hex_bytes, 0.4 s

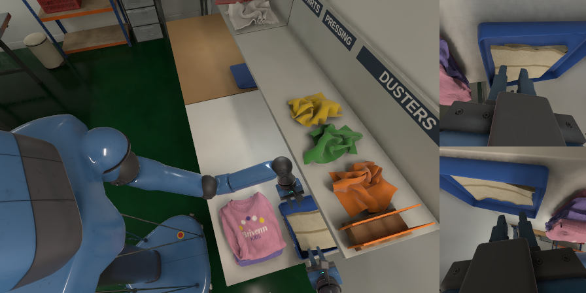R 332 900 65, 10 64 76, -91 37 -20, 22. L 291 905 249, 37 84 -40, 93 -31 21, 22. Base. Camera 1002, -3 86 51, 100 3 0

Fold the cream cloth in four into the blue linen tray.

7DC7DF787800800800C427E6817772800800800C4E800800800
